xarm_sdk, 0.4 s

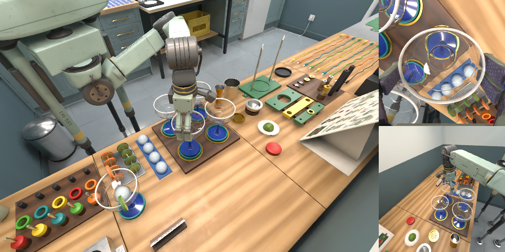R 599 103 171, 0 1 -100, 49 -87 0, 109. Base. Camera 872 -185 605, -46 49 -74, 76 64 -5
arm.set_servo_cartesian([598.6, 103.0, 170.6, -179.8, -0.3, 29.6])
arm.set_gripper_position(774)
base.move(0.0, 0.0, 0.0)

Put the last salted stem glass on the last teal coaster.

arm.set_servo_cartesian([598.7, 103.1, 160.7, -179.8, -0.3, 29.6])
arm.set_gripper_position(734)
base.move(-0.1, 0.2, 0.0)
